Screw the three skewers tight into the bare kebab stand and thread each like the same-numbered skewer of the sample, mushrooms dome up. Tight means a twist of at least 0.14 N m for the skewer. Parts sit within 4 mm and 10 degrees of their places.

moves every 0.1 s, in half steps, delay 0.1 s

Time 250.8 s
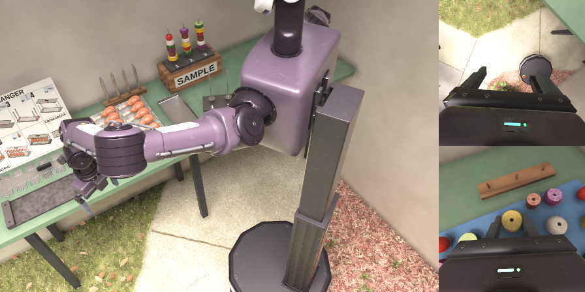C549 R557807657481571568596500527045e577696566 L394741405500600500549500587110e445636363

R493446479
R483432457500498500500
R471426429
R459428405500496500500
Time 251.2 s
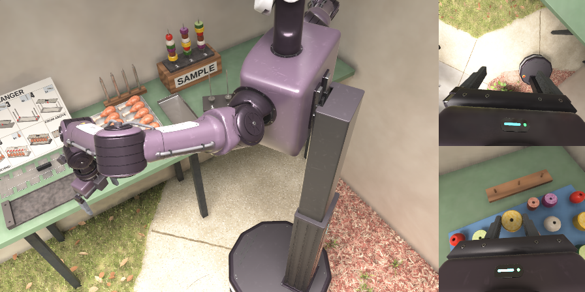C549 R555796653481570568596500527045e585682568 L394741405500600500549500587110e445636363

R453432390
R450434385498496501500
R448434385e536450480
R450436387500496500500
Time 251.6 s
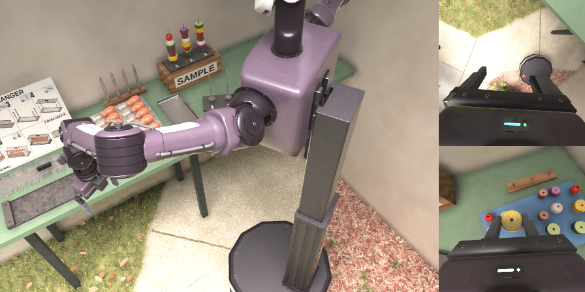C549 R545781630479571567596500530045e595665565 L394741405500600500549500587110e445636363

R452436384
R452436384500496500500
R450436385501496502500
R448438387500496500500
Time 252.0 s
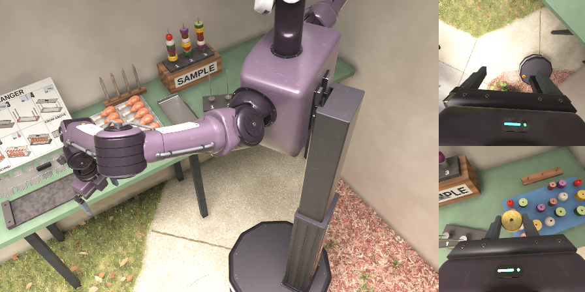C549 R534767605477571567595500532045e601656561 L394741405500600500549500587110e445636363

R436446403500496500500
R424462422
R418480453500498500500
R416492480
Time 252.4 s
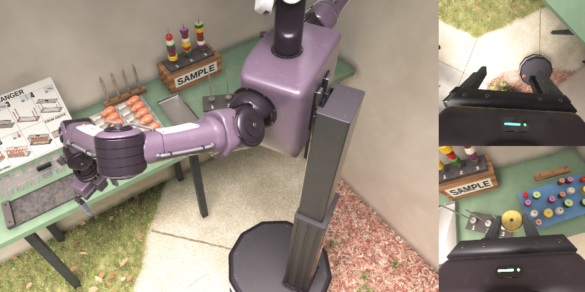C549 R520755583475571566594501534045e600658561 L394741405500600500549500587110e445636363

R415498491500498500500
R401498494
R387500494e352580536
R380500492499500498500e350566518
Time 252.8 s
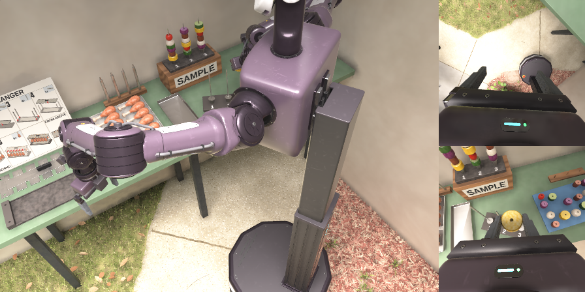C549 R499754580474570566593501536045e581675571 L394741405500600500549500587110e445636363

R382500491499498498500e371548502
R407500491500498500500
R443498494
R474498496
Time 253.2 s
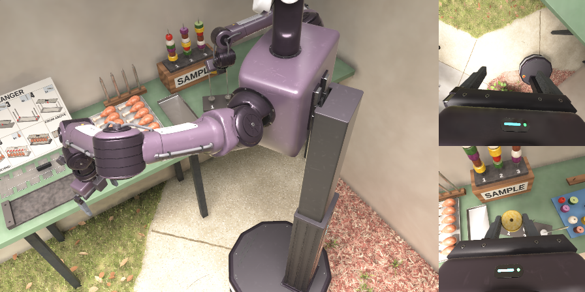C549 R474754579474571565593500537045e554686572 L393742405500600500549500587110e445636362

hold
hold
hold
hold
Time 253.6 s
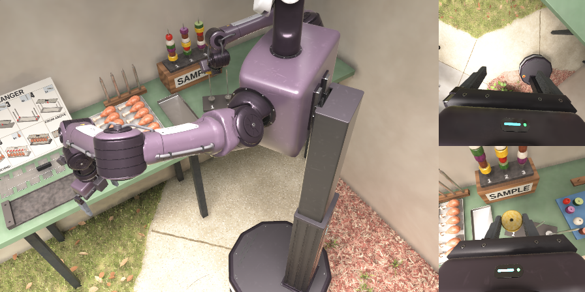C549 R470754578473571566593501537045e550687572 L394741405500600500549500587110e445636362

hold
hold
R504500501
hold
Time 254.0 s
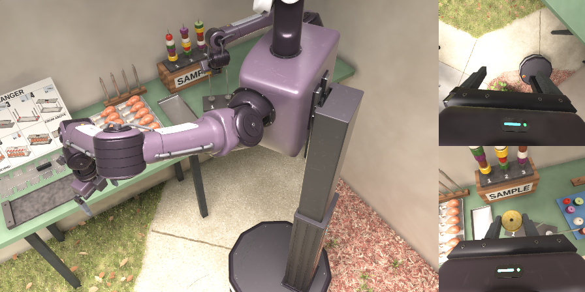C549 R470754578473571565593500537045e550687572 L393742405500600500549500587110e445636362

hold
hold
R502498499
R501498502
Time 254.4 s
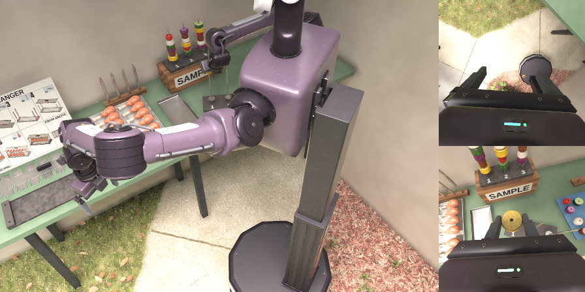C549 R470754579473571565593500537045e551687572 L394741405500600500549500587110e445636362

R498500509
R498504515502500499500
R495510522
R495516522
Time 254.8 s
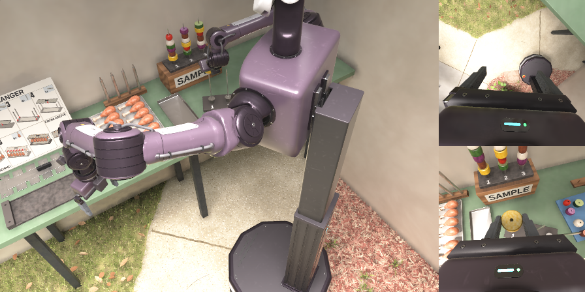C549 R469755581474570566593500537045e551686572 L394742405500600500549500587110e445636362

R497524513
R502536506
R502552501
R504568499
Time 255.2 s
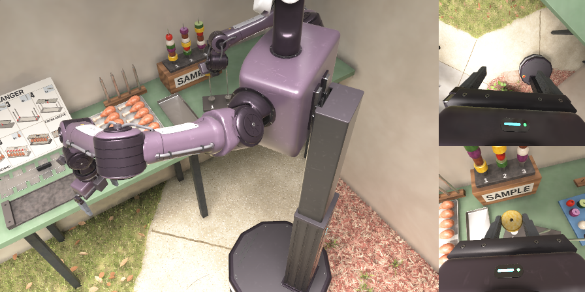C549 R468763584474570566593500537045e552686572 L394741405500600500549500587110e445636362

R501580498
R501588498
R501590498
R501588498
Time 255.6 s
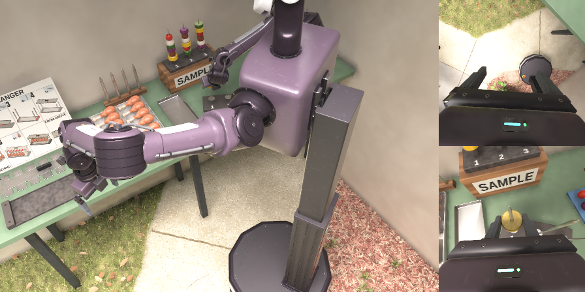C549 R468781584474570566593499537045e550690571 L394741405500600500549500587110e445636362

R504578499
R504564499
R501540498
R501520498
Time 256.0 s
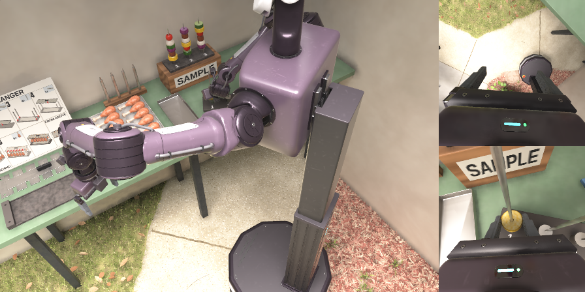C549 R468798584474570566593500537045e544695568 L394742405500600500549500587110e445636362

hold
hold
R504498499498500501514
hold
